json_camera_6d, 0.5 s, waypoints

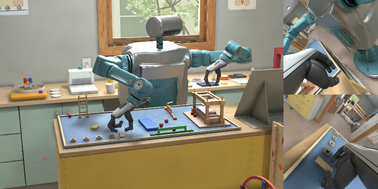R -90 166 1731, 2 97 24, -98 7 -18, 17, tips 17 24 107, 17 69 108, 6 43 74. L 393 -59 2194, 1 97 24, 99 -5 16, 22, tips 15 -28 124, 23 -65 125, 6 -65 125. Base. Camera 591, -1 -97 -24
{"right": {"position": [-0.090, 0.166, 1.731], "rotation": [0.189, 0.229, -0.955, -0.982, 0.065, -0.179], "gripper": 0.017, "thumb": [0.017, 0.024, 0.107], "index": [0.017, 0.069, 0.108], "middle": [0.006, 0.043, 0.074]}, "left": {"position": [0.393, -0.059, 2.194], "rotation": [-0.168, -0.231, 0.958, 0.986, -0.050, 0.160], "gripper": 0.022, "thumb": [0.015, -0.028, 0.124], "index": [0.023, -0.065, 0.125], "middle": [0.006, -0.065, 0.125]}, "base": [0.000, 0.000, 0.000]}

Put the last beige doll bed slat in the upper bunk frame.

{"right": {"position": [-0.089, 0.179, 1.734], "rotation": [0.189, 0.230, -0.955, -0.982, 0.054, -0.182], "gripper": 0.017, "thumb": [0.017, 0.026, 0.107], "index": [0.017, 0.068, 0.108], "middle": [0.006, 0.044, 0.073]}, "left": {"position": [0.393, -0.059, 2.194], "rotation": [-0.167, -0.231, 0.958, 0.986, -0.050, 0.160], "gripper": 0.022, "thumb": [0.015, -0.028, 0.124], "index": [0.023, -0.065, 0.126], "middle": [0.006, -0.066, 0.125]}, "base": [0.000, 0.000, 0.000]}
